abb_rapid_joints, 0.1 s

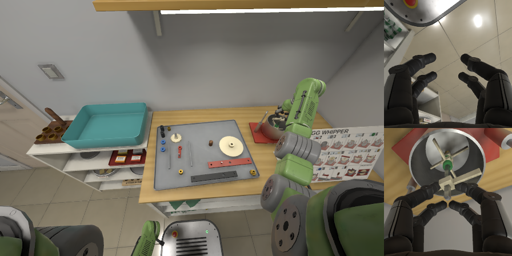R joints 35 39 40 27 33 -104 -59, 631 -583 1021, 30 -20 -93, 55 83 -1, 22, tips 18 -19 146, 18 19 146, -18 9 143, -18 -10 143. L joints -2 -18 -12 72 146 57 147, 130 255 509, -9 24 -97, -83 51 21, 40, tips 18 28 147, 18 -28 147, -18 -28 147, -18 28 147. Torso joints 741. Base. Camera 109 -7 1583, 64 -4 -77, -7 -100 0
T_ROB_R: MoveAbsJ [35.1,39.4,40.2,27.3,32.8,-103.8,-59.2], vmax, fine, tool0;
T_ROB_R: g_MoveTo 22.2;
T_ROB_R: Set_thumb [18.3,-19.2,146.1];
T_ROB_R: Set_index [18.4,18.9,146.0];
T_ROB_R: Set_middle [-18.4,8.6,143.5];
T_ROB_R: Set_ring [-18.4,-9.8,143.4];
T_ROB_L: MoveAbsJ [-1.9,-17.7,-12.3,71.7,146.5,57.4,147.0], vmax, fine, tool0;
T_ROB_L: g_MoveTo 39.9;
T_ROB_L: Set_thumb [18.4,28.1,146.7];
T_ROB_L: Set_index [18.4,-27.8,146.5];
T_ROB_L: Set_middle [-18.4,-27.8,146.5];
T_ROB_L: Set_ring [-18.4,27.7,146.5];
Set_torso [741.2];
Set_base [0.0,0.0,0.0];

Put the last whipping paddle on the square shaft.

T_ROB_R: MoveAbsJ [35.1,40.6,41.1,26.4,33.8,-105.8,-58.3], vmax, fine, tool0;
T_ROB_R: g_MoveTo 7.6;
T_ROB_R: Set_thumb [18.3,-13.0,143.8];
T_ROB_R: Set_index [18.4,9.8,143.3];
T_ROB_R: Set_middle [-18.4,8.5,143.5];
T_ROB_R: Set_ring [-18.4,-10.6,143.5];
T_ROB_L: MoveAbsJ [-2.0,-17.7,-12.3,71.7,146.5,57.5,147.1], vmax, fine, tool0;
T_ROB_L: g_MoveTo 39.6;
T_ROB_L: Set_index [18.4,-27.6,146.7];
T_ROB_L: Set_middle [-18.4,-27.6,146.7];
T_ROB_L: Set_ring [-18.4,28.3,146.7];
